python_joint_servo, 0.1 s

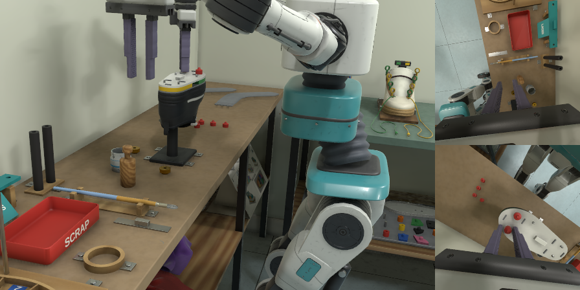R joints 101 23 -82 91 -79 102 -136, 455 -79 236, 0 0 -100, -43 90 0, 30. L joints 130 67 -105 103 110 -108 -53, 396 363 296, 0 0 -100, 100 0 0, 30. Torso joints 346. Base. Camera -19 1282 485, 24 -91 -32, -96 -27 4
right.servo_j([1.766, 0.410, -1.434, 1.595, -1.380, 1.778, -2.366])
right.gripper.move(0.030)
left.servo_j([2.274, 1.170, -1.836, 1.797, 1.928, -1.884, -0.928])
left.gripper.move(0.030)
torso.move(0.346)
base.move(0.000, 0.000, 0.000)

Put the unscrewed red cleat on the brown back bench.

right.servo_j([1.774, 0.411, -1.445, 1.595, -1.373, 1.770, -2.150])
